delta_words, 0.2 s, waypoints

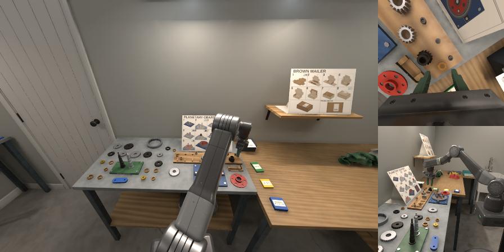R 369 629 720, 0 100 0, 56 0 83, 49. Base. Camera 1552, 0 49 87, 100 0 0

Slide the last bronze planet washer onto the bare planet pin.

R right 2 down 45 away 4 tipaway 0 close 6 B500501500
